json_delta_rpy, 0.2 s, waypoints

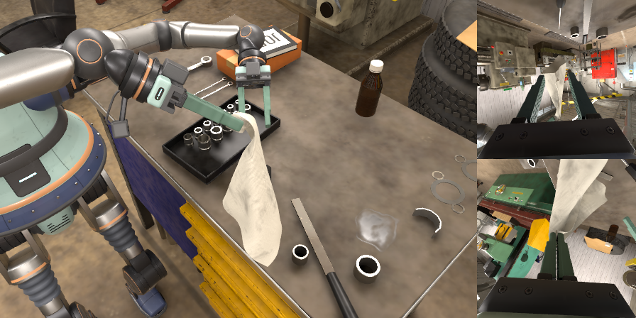R 474 289 1233, 56 62 -56, -83 41 -37, 2. L 341 452 1046, 71 -59 -38, 64 77 0, 44. Camera 843 4 1651, -53 42 -73, 65 76 -4

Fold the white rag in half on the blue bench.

{"right": {"rotation": {"roll": 0.0, "pitch": -0.1, "yaw": 0.1}, "grip": 0.00}, "left": {"position": {"x": 0.0, "y": 0.0, "z": 0.1}}}
